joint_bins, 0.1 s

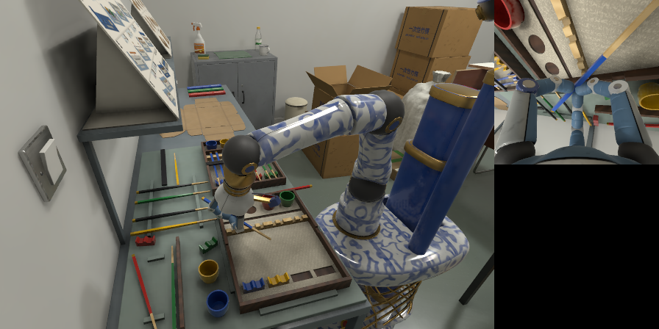R joints -49 24 -42 84 -4 79 -28, 516 69 76, 4 -33 -94, 79 59 -18, 3, tips 0 -13 132, 5 4 131, -7 6 131. Torso joints 328. Base. Camera 606 573 569, -21 -81 -54, -97 26 0

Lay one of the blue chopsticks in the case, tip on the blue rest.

125 134 127 122 136 136 154 0 128 128 128 128 128 128 128 128 128 128 128 128 128
